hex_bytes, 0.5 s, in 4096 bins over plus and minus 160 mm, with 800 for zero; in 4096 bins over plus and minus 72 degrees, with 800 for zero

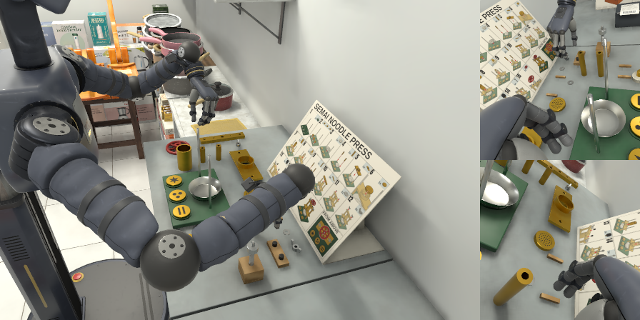R 118 634 662, 0 100 0, -4 0 100, 62, tips 15 8 125, 24 85 126, 6 85 126, -10 40 66, -21 39 60. L -118 532 980, -21 93 -30, -82 0 57, 17, tips 14 -31 124, 24 -63 126, 6 -63 126, -10 -40 66, -21 -39 60. Base. Camera 726, 2 57 82, 100 -4 0

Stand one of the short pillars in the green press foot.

80080080080080080059A8008008008008008008008008008008008008008008004DE8B3B287C48978B1D20800800800800800800800800800800800800800800800800800800
